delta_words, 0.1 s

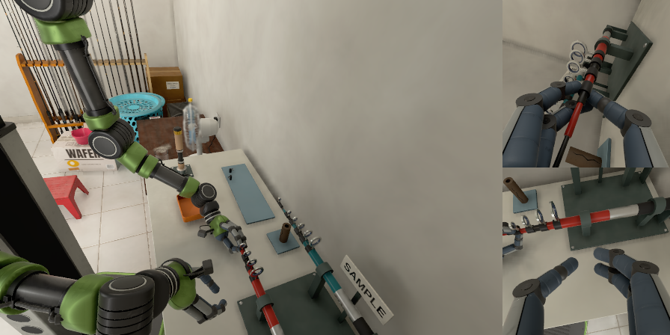R -29 570 264, 61 78 16, 28 -2 -96, 20, tips 0 -19 145, 12 18 146, -12 17 147. L 29 666 466, 65 -18 -74, -1 97 -25, 0, tips 0 8 144, 12 -14 145, -12 3 141. Base. Camera 747, 5 61 79, 100 -9 0

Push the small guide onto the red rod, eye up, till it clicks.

R left 1 open 1t500500500i500500500m500500500 L left 1 up 3 away 1 tipaway 1t500476486i500523491m500507496 B500500500
